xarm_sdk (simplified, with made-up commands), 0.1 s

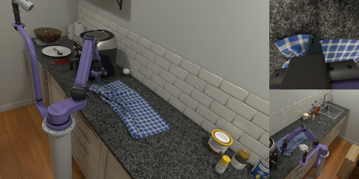R 422 323 38, 16 6 -99, 92 37 17, 2. Camera -245 -765 809, 60 60 -53, 77 -62 16
arm.set_servo_cartesian([422.2, 322.9, 37.9, 170.3, 0.1, 111.7])
arm.set_gripper_position(17)

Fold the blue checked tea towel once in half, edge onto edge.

arm.set_servo_cartesian([424.2, 325.3, 24.3, 170.2, 0.1, 111.8])
arm.set_gripper_position(0)
